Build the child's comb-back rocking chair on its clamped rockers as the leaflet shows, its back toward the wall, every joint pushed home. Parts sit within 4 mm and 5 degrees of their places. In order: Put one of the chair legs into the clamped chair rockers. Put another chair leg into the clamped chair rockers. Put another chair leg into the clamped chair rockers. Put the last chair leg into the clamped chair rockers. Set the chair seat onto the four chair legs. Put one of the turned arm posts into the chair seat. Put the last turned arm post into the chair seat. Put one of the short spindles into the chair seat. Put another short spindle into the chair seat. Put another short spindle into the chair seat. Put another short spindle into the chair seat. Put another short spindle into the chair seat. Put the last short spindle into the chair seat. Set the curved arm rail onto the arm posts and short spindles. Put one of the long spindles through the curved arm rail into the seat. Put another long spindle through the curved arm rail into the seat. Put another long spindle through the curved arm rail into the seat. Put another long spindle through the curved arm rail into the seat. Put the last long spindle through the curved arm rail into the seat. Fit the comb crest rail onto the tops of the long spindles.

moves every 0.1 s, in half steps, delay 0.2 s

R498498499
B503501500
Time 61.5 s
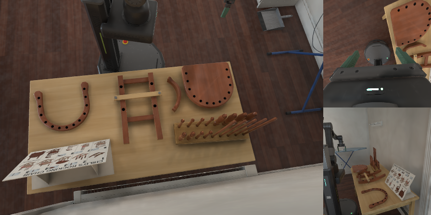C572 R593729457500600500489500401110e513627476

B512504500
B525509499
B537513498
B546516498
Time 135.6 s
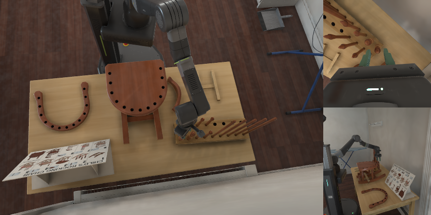C572 R549774304518597485437500423038e520670391

hold
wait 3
R499518504499500497500
R497538503
R497544501
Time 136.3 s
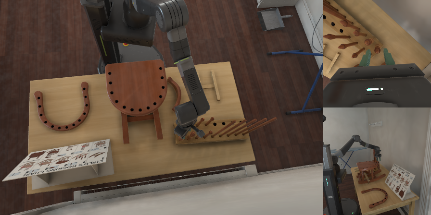C572 R549775304519597485436500423038e520671391

R499538502
R499532504
R499524502
R499512502
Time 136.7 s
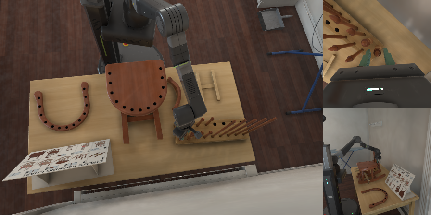C572 R549784304519597485436501423038e521675388

hold
hold
R499498502498502499462
hold
R499498502500500500500
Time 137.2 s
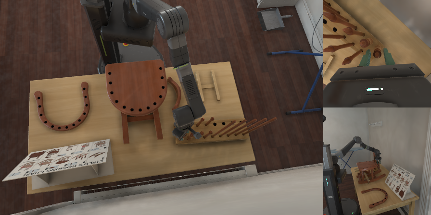C572 R549786304519597485436500423038e521676388

hold
R497498501
hold
hold
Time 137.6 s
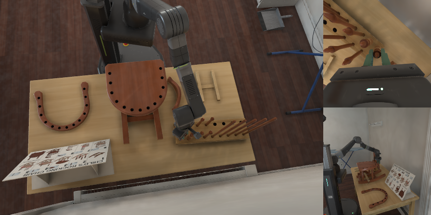C572 R549786304519597484436500423021e521676388

hold
R499476502
R499452502
R493434506499502502500
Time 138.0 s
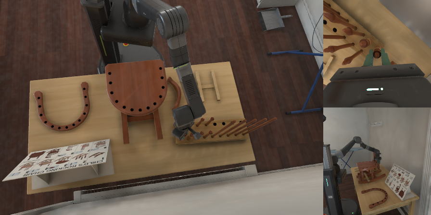C572 R549785304519597484436501423021e521675388

R488424510500504500500
R478416519500506500500
R466410528500508500500
R459408534500510500500
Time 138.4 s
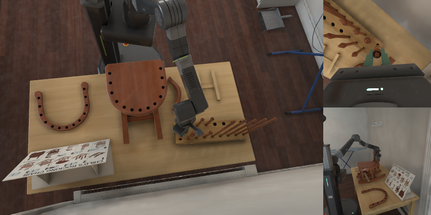C572 R545766307518597483433500426021e518665394

R456410537500510500500
R454412538502512501500
R451414539502514501500
R448418542500516500500
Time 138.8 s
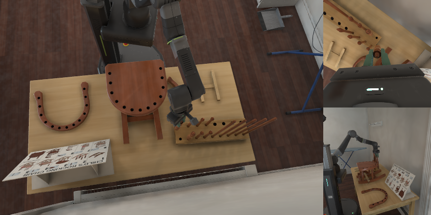C572 R535747315517597482427500432021e511651406

R445422545500520500500
R439428548500522500500
R432436551500524500500
R428446554502526501500
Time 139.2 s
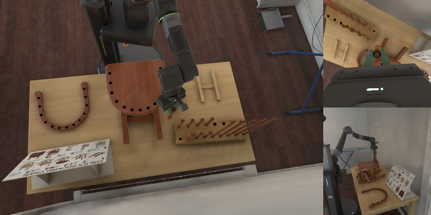C572 R524732323515597480418500442021e502639420

R425454557502528501500
R421462558500530500500
R418468559499532502500
R417476561501534503500
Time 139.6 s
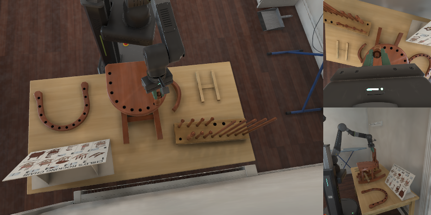C572 R508722336510597477408501461021e494630435

R415484560502532501500
R415490560500530500500
R415494562500530500500
R414498564502528501500
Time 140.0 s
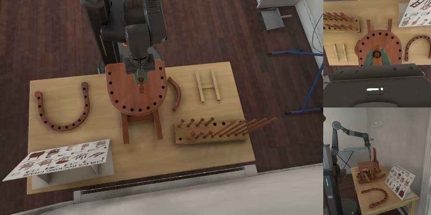C572 R489718349504597476401501485021e487626449

R415502562502526501500
R415504560501522503500
R417508561499520502500
R420516560499516502500
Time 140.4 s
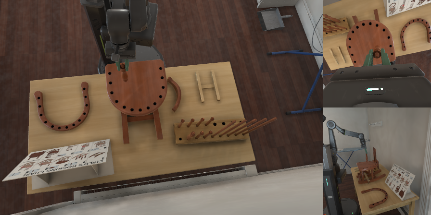C572 R468718364499597476400500506021e484624460

R426524554502514501500
R449530539502510501500
R473530522499506502500
R490518509
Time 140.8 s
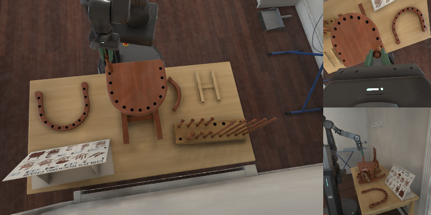C572 R454723374497597476401501515021e482623465

hold
R501500503
hold
hold
R502498501
